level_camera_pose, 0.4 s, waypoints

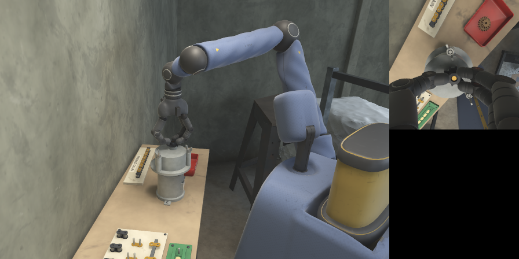R -65 484 1045, 0 100 1, 88 0 47, 14, tips 0 -21 159, 15 14 160, -15 18 160. Base. Camera 695, 1 38 93, 100 -4 0
R484621511500600501588500547014t500500500i500500500m500500500 B500500500

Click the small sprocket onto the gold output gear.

R484626511500600501588500547000t500524485i500480489m500479489
